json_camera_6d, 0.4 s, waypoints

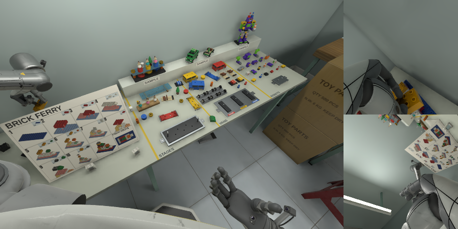R 166 166 340, -25 -72 -65, -75 -28 60, 104, tips 9 -10 133, 25 112 135, 7 113 135, -11 113 131. L -636 -52 717, 2 61 80, 99 -12 7, 5, tips 17 -35 123, 18 -66 124, 7 -48 72, -11 -45 65. Base. Camera 704, 0 -61 -80
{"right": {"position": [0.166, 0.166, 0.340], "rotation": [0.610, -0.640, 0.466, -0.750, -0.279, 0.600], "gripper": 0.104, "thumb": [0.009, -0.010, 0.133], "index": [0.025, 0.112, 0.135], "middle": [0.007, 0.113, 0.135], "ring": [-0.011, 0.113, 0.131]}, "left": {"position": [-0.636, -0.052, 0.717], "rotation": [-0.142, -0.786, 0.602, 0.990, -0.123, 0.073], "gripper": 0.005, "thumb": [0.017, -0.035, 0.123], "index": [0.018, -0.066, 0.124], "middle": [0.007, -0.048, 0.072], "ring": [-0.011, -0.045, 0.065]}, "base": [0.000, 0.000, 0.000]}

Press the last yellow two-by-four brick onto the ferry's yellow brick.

{"right": {"position": [0.166, 0.166, 0.340], "rotation": [0.611, -0.641, 0.466, -0.750, -0.279, 0.600], "gripper": 0.104, "thumb": [0.009, -0.010, 0.133], "index": [0.025, 0.112, 0.135], "middle": [0.007, 0.113, 0.135], "ring": [-0.011, 0.113, 0.131]}, "left": {"position": [-0.731, 0.018, 0.718], "rotation": [-0.338, -0.748, 0.572, 0.941, -0.270, 0.203], "gripper": 0.000, "thumb": [0.017, -0.041, 0.121], "index": [0.019, -0.060, 0.122], "middle": [0.007, -0.048, 0.072], "ring": [-0.011, -0.045, 0.064]}, "base": [0.000, 0.000, 0.000]}
